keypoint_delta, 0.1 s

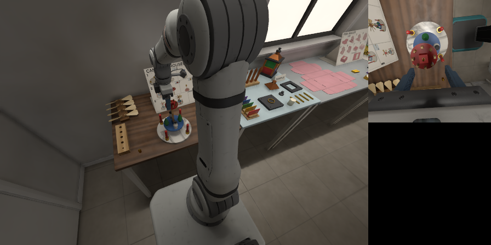R -88 468 511, 0 100 -1, 34 0 -94, 70. Base. Camera 728, 0 78 63, 100 0 0

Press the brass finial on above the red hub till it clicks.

R461523468501500501498500500 B500500500
